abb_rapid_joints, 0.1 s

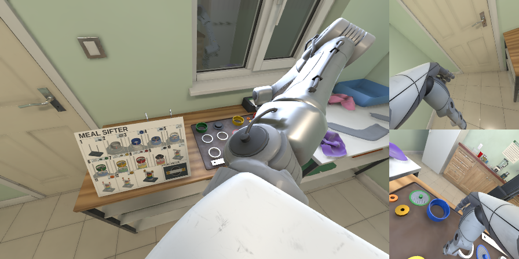R joints 55 115 -124 81 -49 73 -14, 111 -704 71, 0 1 -100, -81 59 1, 62, tips 10 -2 134, 17 104 135, 7 47 80, -11 44 71. L joints 15 81 20 132 80 -94 42, 490 448 372, 0 0 -100, -100 0 0, 104, tips 9 10 133, 25 -112 135, 6 -113 135, -11 -113 131. Torso joints 703. Base. Head -51 45. Camera 103 -65 625, 44 -55 -71, -78 -62 0
T_ROB_R: MoveAbsJ [54.6,114.6,-124.4,81.3,-49.2,72.9,-13.9], vmax, fine, tool0;
T_ROB_R: g_MoveTo 61.7;
T_ROB_R: Set_thumb [10.0,-2.2,133.8];
T_ROB_R: Set_index [16.7,104.4,135.2];
T_ROB_R: Set_middle [6.6,47.1,79.8];
T_ROB_R: Set_ring [-10.7,43.7,71.1];
T_ROB_L: MoveAbsJ [14.6,81.3,19.6,131.9,80.0,-94.0,42.2], vmax, fine, tool0;
T_ROB_L: g_MoveTo 103.7;
T_ROB_L: Set_thumb [8.8,9.9,133.1];
T_ROB_L: Set_index [24.9,-112.5,134.8];
T_ROB_L: Set_middle [6.5,-112.6,135.3];
T_ROB_L: Set_ring [-11.4,-113.3,131.3];
Set_torso [703.5];
Set_base [0.0,0.0,0.0];
Set_head [-51.5,45.1];

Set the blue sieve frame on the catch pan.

T_ROB_R: MoveAbsJ [54.0,114.4,-125.1,81.0,-48.7,72.1,-14.9], vmax, fine, tool0;
T_ROB_R: g_MoveTo 62.1;
T_ROB_R: Set_thumb [10.3,-2.9,133.8];
T_ROB_R: Set_index [16.8,104.6,135.2];
T_ROB_R: Set_middle [6.6,47.0,79.3];
T_ROB_R: Set_ring [-10.7,44.0,70.3];
Set_base [0.0,0.1,0.0];
Set_head [-51.3,45.0];
